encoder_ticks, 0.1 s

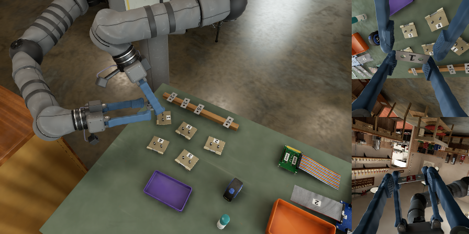R joints 78 31 -79 67 -47 87 48, 578 -4 258, -30 94 -17, -87 -34 -35, 65. L joints 110 7 -98 82 -138 134 -44, 562 36 260, 22 38 -90, -87 -34 -35, 50. Camera 1015 89 826, -58 1 -81, 3 100 0
2933,2402,1155,2816,1513,3032,2592,65,3299,2123,936,2982,476,3570,1551,50

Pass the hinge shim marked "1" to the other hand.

2933,2403,1154,2833,1514,3008,2611,65,3299,2123,936,2982,476,3570,1551,44
